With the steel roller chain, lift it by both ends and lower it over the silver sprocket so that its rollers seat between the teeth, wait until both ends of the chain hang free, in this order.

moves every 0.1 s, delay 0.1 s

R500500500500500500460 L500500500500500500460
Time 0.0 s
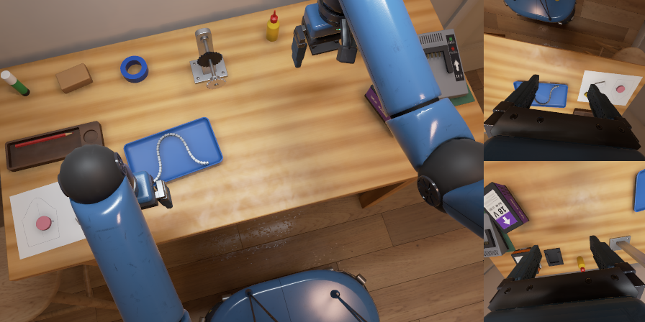C573 R538670355500600500403500476094e568622281 L453678282500600500403500476094e481643212

R496501496499505501460 L500501502501494499460
R490503491498513503460 L501502506503485497460
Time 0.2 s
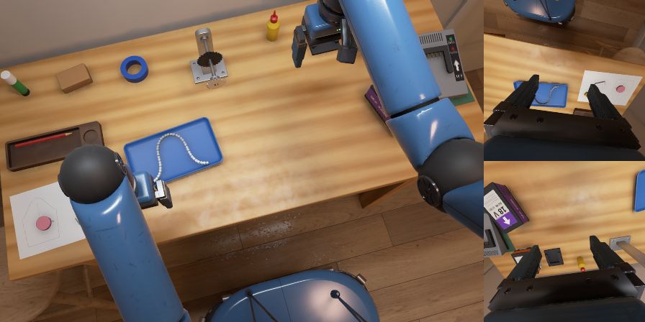C573 R537670354499600499402499479094e568622281 L453678283501600501404501472094e481643212

R483506485496520505500 L501504509502477494500
R476508480495525506500 L501506512499471491460
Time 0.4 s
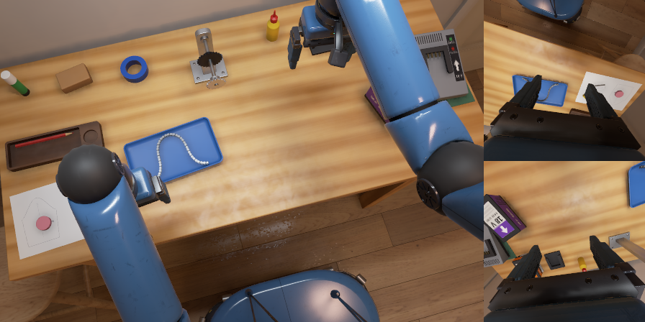C573 R534671351496600497400495494083e567623280 L453679285505600503410505456070e480643213

R472510478495527506460 L501508513498468490460
R471511478495528506460 L501508514499468490460
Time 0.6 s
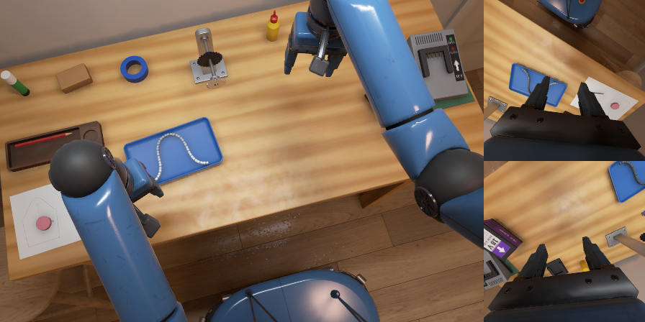C573 R527673346490599495401491515054e567625277 L453681288512599503424511436041e479643216

R470512478495528507461 L501508514500468490500
R470512478495529507500 L502508514500467491500
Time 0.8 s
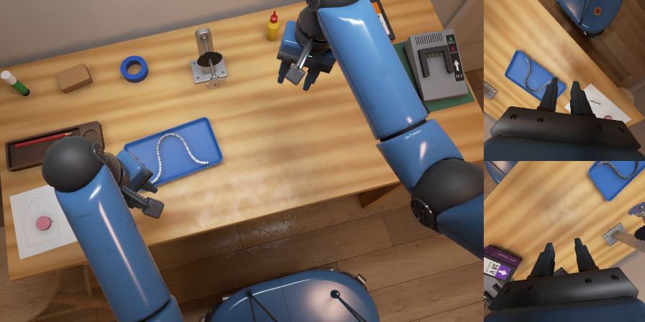C573 R521676342484599494408487536025e566627274 L453683291518598506443516419015e477642217

R470513478494529507500 L502509513500467491500
R469513479495528507500 L502510514501467491500
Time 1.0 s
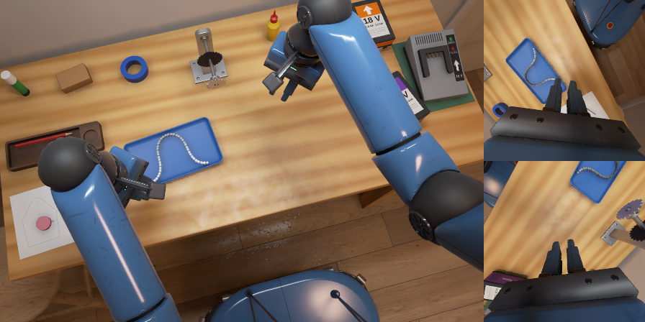C573 R514679337478597494419485556015e566629271 L454685294523597511467518408015e477642218

R469514480495528507500 L501510514501467491500
R469515481494529507500 L500510513500467491500
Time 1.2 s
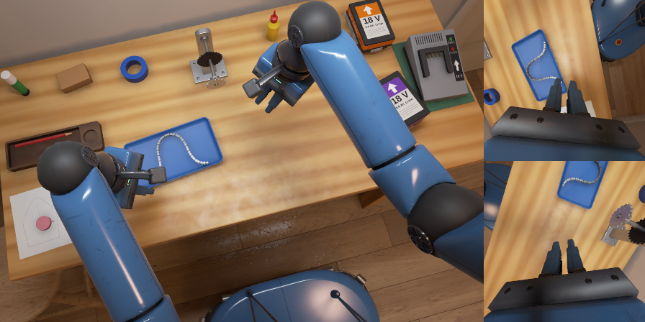C573 R507682332472596496433484572015e565631267 L454687297526595517492520402015e477642217

R468514482495529507500 L500511513500467491500
R469515482495528507500 L501511512500467491500
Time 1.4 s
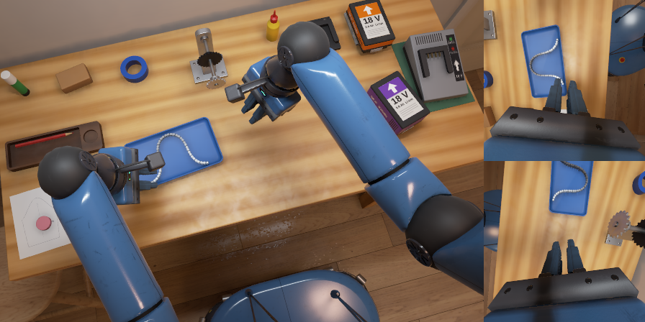C573 R500685328467594499452484586015e565633263 L454690300527593524518519404015e477642217

R469515483495528507500 L501511511500467491500
R470516484495529507500 L501511511501467491500
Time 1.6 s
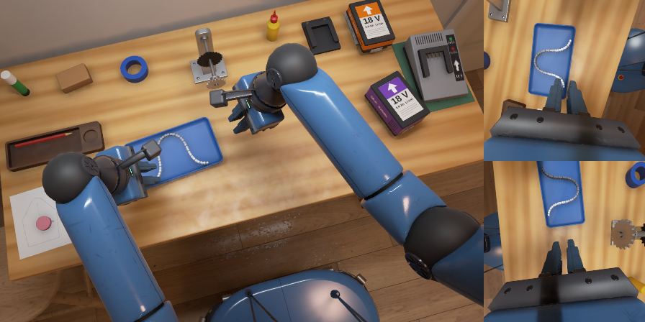C573 R493689325462592503472486595015e564634260 L454692303527592530543517411015e477643215

R470516485495529507500 L500511511501467491500
R471516485495528507500 L500512510500467491500
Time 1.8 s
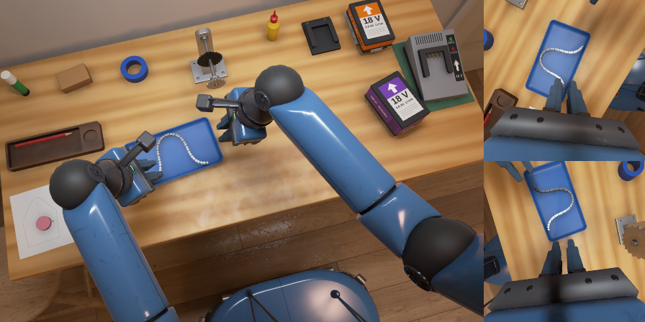C573 R486693321458591508494489599015e563635257 L454695305524590537565513425015e479643213

R473515487495527507500 L500511508500468492500
R476514489495527506500 L499510507500469492500
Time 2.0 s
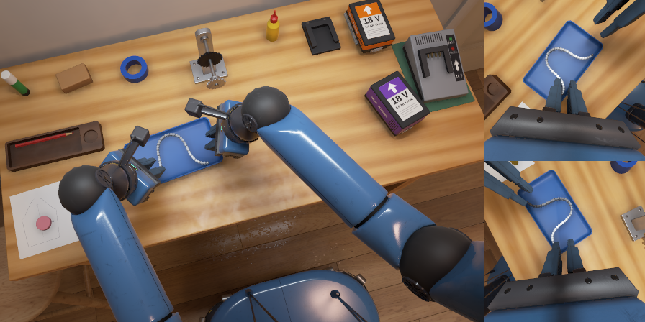C573 R480696318456589513516493599015e562635254 L454697307520588542582508443015e480643212

R480512492496523505500 L499509505500474493500
R484509494497518504500 L500507504500479494500
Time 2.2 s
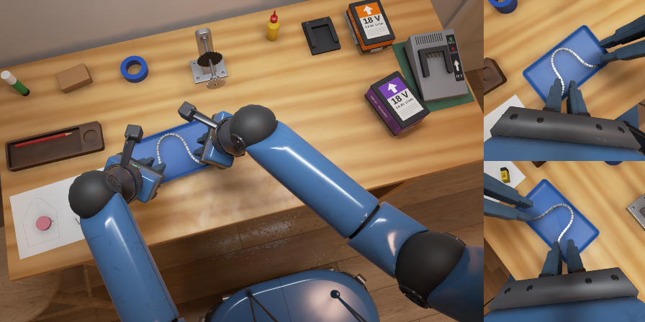C573 R475699316456588519533497594015e560635253 L454700308516587546592503462015e481644210

R490505496498512503500 L500504503501486497500
R495502498499506502500 L499502501501493499500
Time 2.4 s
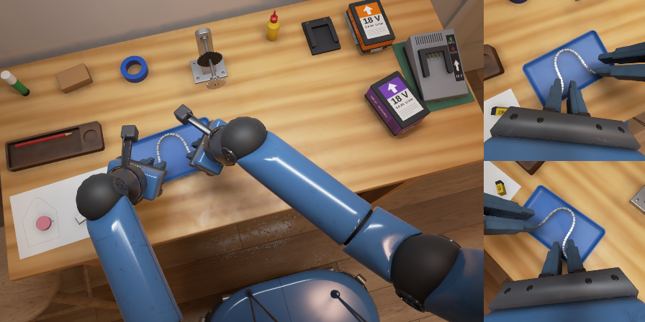C573 R473700316456587521543500590015e559635253 L454701309513587548596500473015e481644209

L500501500500497499500
R500500500
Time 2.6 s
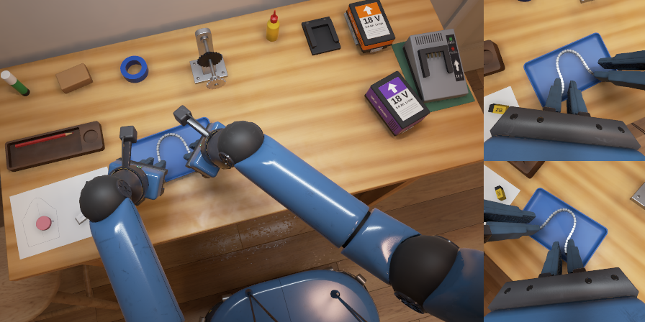C573 R472701315455587522544500590015e559635252 L454701309513587548597500475015e481644209

hold
L500499500
hold
R500505500500501500500 L500504499
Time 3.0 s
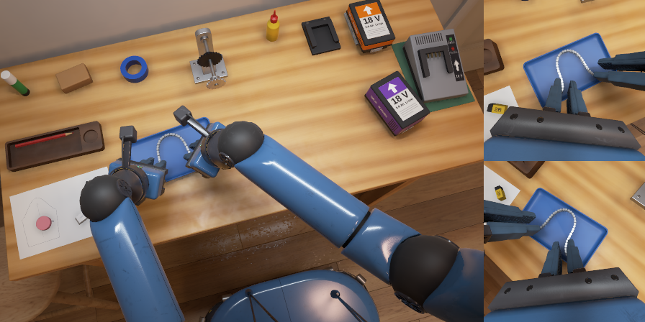C573 R472701315455587522544500590015e559635252 L454701309513587548597500475015e481644209

R499513500500502500500 L501512498
R498516500500502500500 L501516498
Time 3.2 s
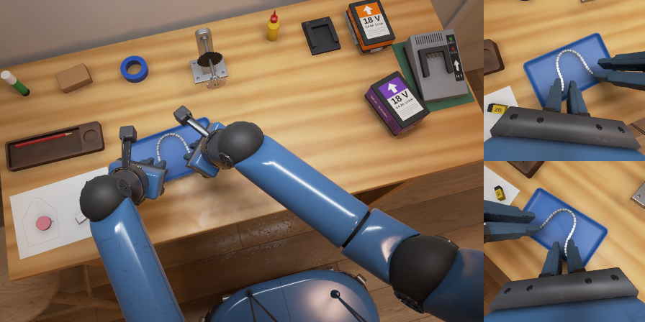C573 R472703315456587522545500589015e558634253 L454702309513587548597500475015e481644209

R499515500 L500514500
R500512500 L500511500
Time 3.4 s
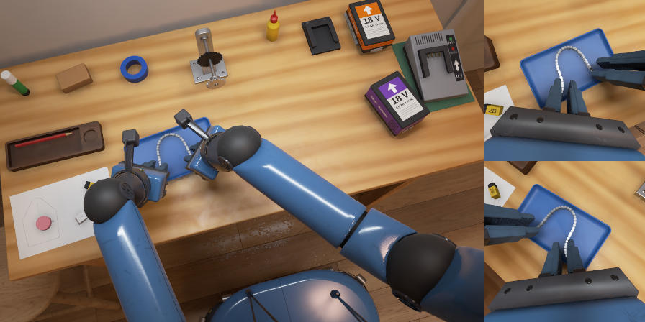C573 R472706315456587523546500589015e557634254 L454706309513587548597499475015e481644209

R500508500 L500509500
R500504500 L500505500
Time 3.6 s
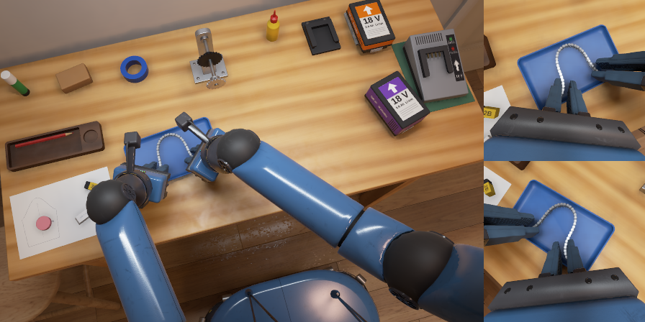C573 R472709316456587523546500589015e556633254 L454709309513587548597499475015e481644210

hold
hold
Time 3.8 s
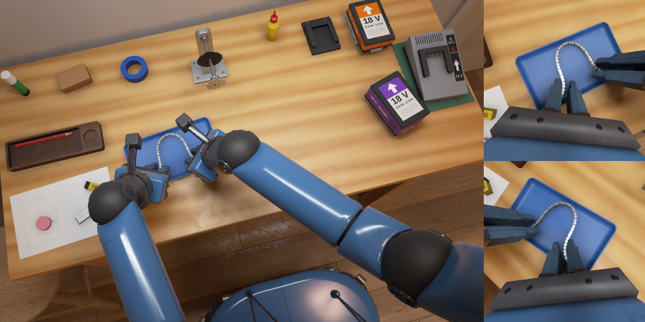C573 R472709316456587523546500589015e556633254 L454709309513587548597500475016e481644210

R500501500500500500485 L500500500500499500484
hold
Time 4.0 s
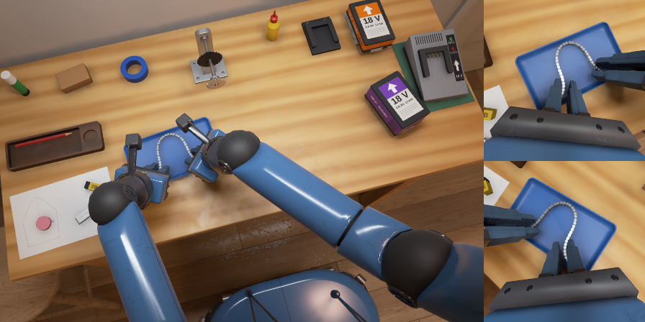C573 R472709316456587523546500589015e556633254 L454709309512587549597500476016e481644210

hold
hold
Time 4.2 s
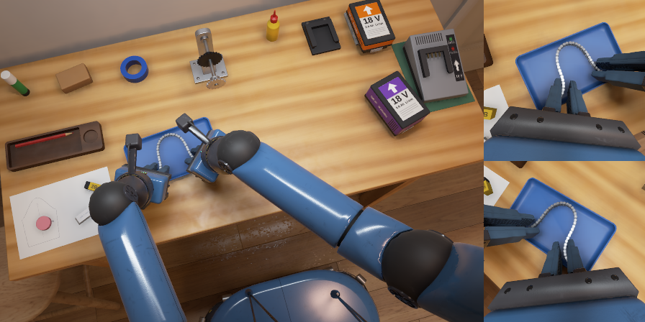C573 R472709316456587523546500589007e556633254 L454709309512587549597500476015e481644210

hold
hold
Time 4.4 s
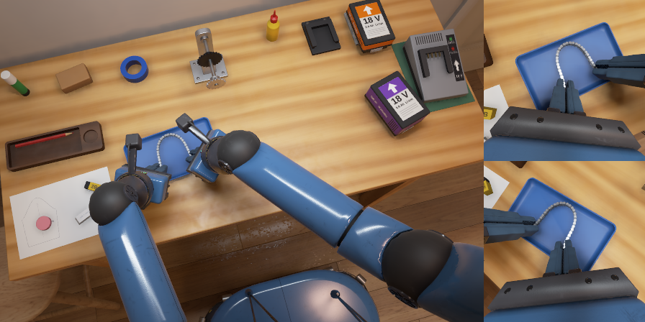C573 R472709316456587523546500589006e556633254 L454709309512587549597500476006e481644210

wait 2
R501499500 L500499500500501500500
R504491501500498500500 L499491500500504500500
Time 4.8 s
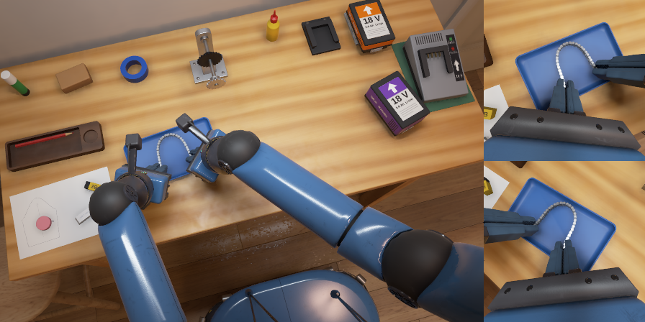C573 R472709316456587523546500589006e557633254 L454709309512587548597500476006e481644210

R507481503500495501500 L499480501500508500500
R513468506500491501500 L500468503501513499500
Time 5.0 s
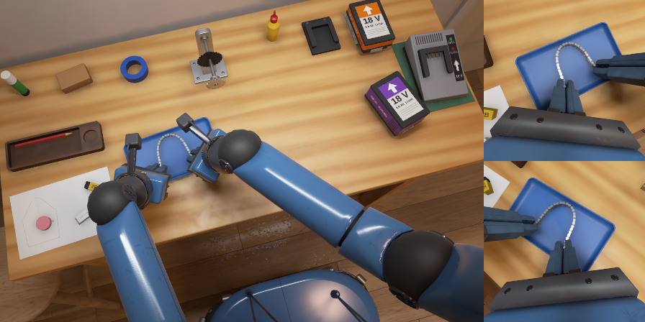C573 R473707316455587522544500590006e559634253 L454707309514587548596500472006e481644210

R519459509500488501500 L502459505501517499500
R523457512500487502500 L504457508501519499500
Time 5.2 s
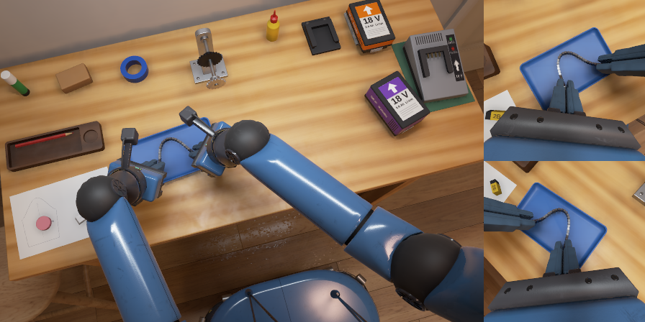C573 R476699318453586519537500593006e563636253 L454699310520586547592499461006e479643212

R524458514500487502500 L505459511501519498500
R525460517500487501500 L507460514501519498500
